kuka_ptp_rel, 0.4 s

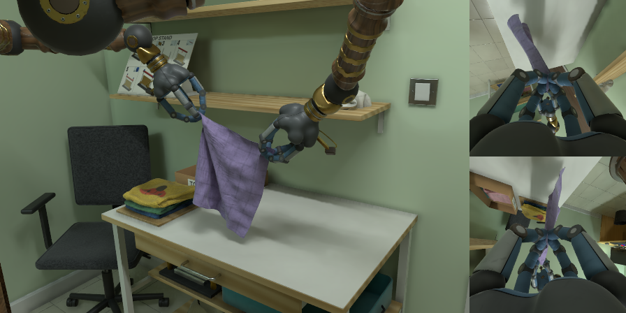R joints 41 106 -133 93 0 39 12, 701 -128 309, -3 74 -67, -88 30 37, 3, tips 0 -12 175, 11 0 174, 2 11 174, -10 -2 174. L joints 56 88 -94 123 75 -56 -65, 672 109 398, 36 -43 -83, 72 69 -5, 2, tips 0 12 175, 9 0 174, -1 -10 174, -10 3 174. Torso joints 453. Base. Camera -219 -731 617, 76 59 -28, 61 -79 -4

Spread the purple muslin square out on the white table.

R: GRIP(0.0)
L: GRIP(0.0)
